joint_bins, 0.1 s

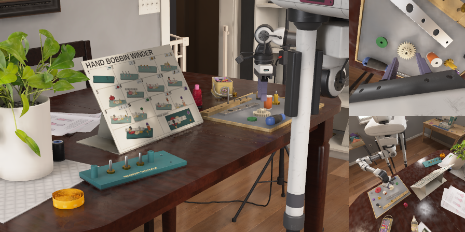R joints 66 94 -80 122 -81 96 -15, 644 -34 75, 0 1 -100, 95 -32 0, 47. Torso joints 658. Base. Camera -1139 999 583, 90 -35 -27, -37 -93 -1

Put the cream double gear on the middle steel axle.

128 126 124 129 124 126 128 108 128 128 128 128
